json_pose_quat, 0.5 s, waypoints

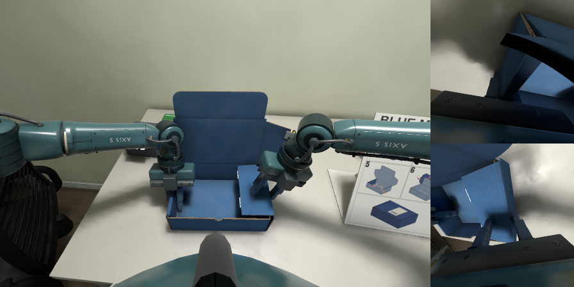R 389 -125 88, -3 32 -95, 0 -95 -32, 45. L 390 111 24, -38 0 -93, 0 -100 0, 14. Base. Head 0 44. Camera 109 0 533, 72 0 -69, 0 -100 0
{"right": {"position": [0.389, -0.125, 0.088], "rotation": [0.161, -0.987, -0.003, 0.017], "gripper": 0.045}, "left": {"position": [0.390, 0.111, 0.024], "rotation": [0.002, 0.982, 0.001, -0.191], "gripper": 0.014}, "base": [0.000, 0.000, 0.000], "head": [0.001, 0.769]}

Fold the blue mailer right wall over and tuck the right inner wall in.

{"right": {"position": [0.392, -0.121, 0.071], "rotation": [0.043, -0.995, -0.001, 0.089]}, "left": {"position": [0.387, 0.112, 0.015], "rotation": [0.001, 0.976, 0.002, -0.217]}}
